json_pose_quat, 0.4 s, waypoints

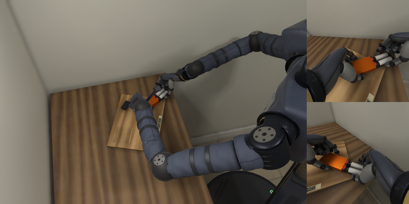R 602 -61 25, 11 53 -84, 98 -22 -1, 25, tips 15 19 124, 15 73 125, 6 45 63, -11 43 56, -22 42 51. L 626 35 28, -13 -48 -87, -97 26 0, 29, tips 15 -16 124, 15 -74 125, 6 -45 63, -10 -42 56, -22 -42 51. Base. Camera 99 791 1192, 34 -53 -78, -85 -53 -1
{"right": {"position": [0.602, -0.061, 0.025], "rotation": [0.182, -0.750, -0.598, -0.218], "gripper": 0.025, "thumb": [0.015, 0.019, 0.124], "index": [0.015, 0.073, 0.125], "middle": [0.006, 0.045, 0.063], "ring": [-0.011, 0.043, 0.056], "little": [-0.022, 0.042, 0.051]}, "left": {"position": [0.626, 0.035, 0.028], "rotation": [0.206, 0.587, -0.767, 0.158], "gripper": 0.029, "thumb": [0.015, -0.016, 0.124], "index": [0.015, -0.074, 0.125], "middle": [0.006, -0.045, 0.063], "ring": [-0.010, -0.042, 0.056], "little": [-0.022, -0.042, 0.051]}, "base": [0.000, 0.000, 0.000]}

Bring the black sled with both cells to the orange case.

{"right": {"position": [0.600, -0.056, 0.026], "rotation": [0.176, -0.763, -0.580, -0.223], "gripper": 0.010, "thumb": [0.017, 0.040, 0.119], "index": [0.018, 0.052, 0.120], "little": [-0.021, 0.041, 0.051]}, "left": {"gripper": 0.014, "thumb": [0.017, -0.039, 0.120], "index": [0.018, -0.052, 0.120], "ring": [-0.010, -0.043, 0.056]}}
